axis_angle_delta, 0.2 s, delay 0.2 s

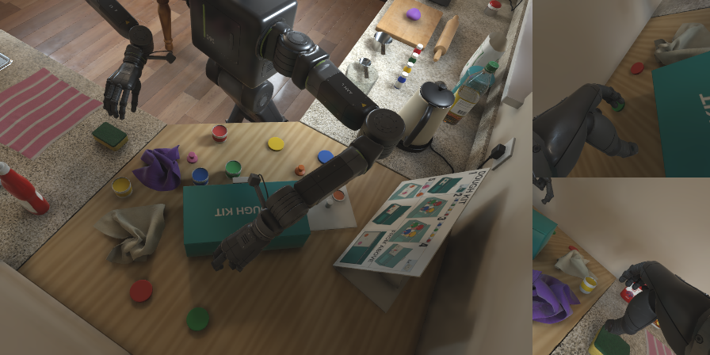R 377 -76 154, 48 28 -83, 72 42 56, 72, tips 15 3 124, 21 91 125, 4 91 125, -12 91 122, -28 92 108. L 463 466 147, 0 -1 -100, -96 28 0, 75, tips 15 -2 125, 24 -92 126, 6 -92 125, -10 -40 66, -22 -39 59. Base. Camera 696 642 988, -46 -27 -85, -67 74 12

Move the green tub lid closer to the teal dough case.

right position: 0.0 0.0 0.0; rotation: 0.99 -0.05 0.10 0.1; gripper: 7.3; thumb: 0.0 0.0 0.0; index: 0.0 0.0 0.0; middle: 0.0 0.0 0.0; ring: 0.0 0.0 0.0; little: 0.0 0.0 0.0
left position: 7.1 0.9 -1.1; rotation: 0.00 0.00 1.00 16.7; gripper: 7.7; thumb: 0.1 0.1 0.0; index: 0.0 -0.1 0.0; middle: 0.0 0.0 0.0; ring: 0.0 -0.1 0.0; little: 0.1 0.1 -0.1
base: 0.0 0.0 0.0
